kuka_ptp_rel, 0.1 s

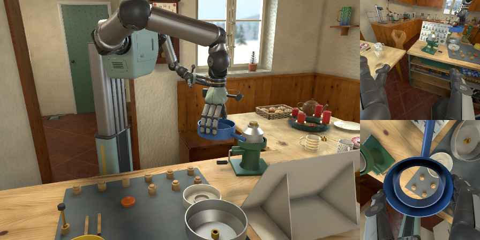R joints 111 43 -121 94 -72 14 -120, 561 -297 285, 0 0 -100, -19 -98 0, 126, tips 0 -81 142, 23 70 147, 0 75 146, -23 71 147. L joints 48 116 -122 119 40 43 150, 294 421 292, 75 -61 -27, -63 -78 1, 126, tips 0 74 145, 23 -103 129, 0 -73 147, -23 -102 129. Torso joints 925. Base. Camera 750 -1196 607, -33 89 -31, 94 34 -2

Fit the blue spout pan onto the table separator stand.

R: PTP_REL {A1 -0.15, A2 -3.09, A3 0.27, A4 -2.46, A5 0.00, A6 1.27, A7 -3.29}
R: GRIP(123.0)
